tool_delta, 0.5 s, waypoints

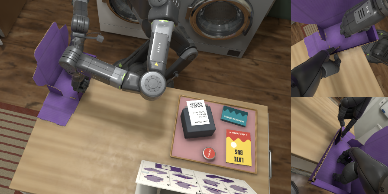R -255 1151 775, 1 100 2, -36 2 -93, 38, tips 15 19 125, 21 69 125, 4 76 125, -12 75 122, -28 77 109. L -167 1068 646, 68 73 5, 74 -68 -2, 0, tips 31 -83 88, 24 -140 101, 5 -40 64, -10 -37 58, -21 -38 54. Base. Camera 1988, 4 87 48, 100 -5 0

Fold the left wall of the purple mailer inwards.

R500495513504500500507t500500499i500513501m500499503r500500500 L420510487537493514500t500500500i503494493m500500500r500500500l501500501 B500500500
